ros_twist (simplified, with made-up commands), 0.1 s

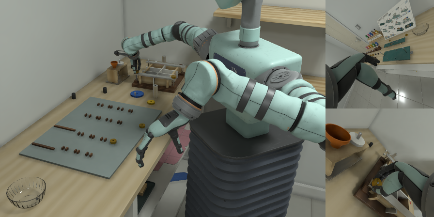R 126 -800 87, 0 0 -100, -70 -71 0, 18, tips 10 24 104, 21 53 104, 5 56 106. L 485 314 361, 0 0 -100, -100 0 0, 81, tips 13 10 103, 18 -89 104, 3 -90 105. Base. Camera 754 893 828, -38 -79 -48, -91 42 2

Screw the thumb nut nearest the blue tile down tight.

right_twist: {linear: {x: 0.000, y: 0.000, z: 0.000}, angular: {x: 0.00, y: 0.00, z: 0.00}}
right_gripper: {position: 0.003}
right_thumb: {thumb_x: 0.000, thumb_y: 0.000, thumb_z: 0.000}
right_index: {index_x: 0.000, index_y: 0.000, index_z: 0.000}
right_middle: {middle_x: 0.000, middle_y: 0.000, middle_z: 0.000}
left_twist: {linear: {x: 0.000, y: 0.000, z: 0.000}, angular: {x: 0.00, y: 0.00, z: 0.00}}
left_gripper: {position: 0.081}
left_thumb: {thumb_x: 0.000, thumb_y: 0.000, thumb_z: 0.000}
left_index: {index_x: 0.000, index_y: 0.000, index_z: 0.000}
left_middle: {middle_x: 0.000, middle_y: 0.000, middle_z: 0.000}
cmd_vel: {linear: {x: 0.000, y: 0.000}, angular: {z: 0.00}}
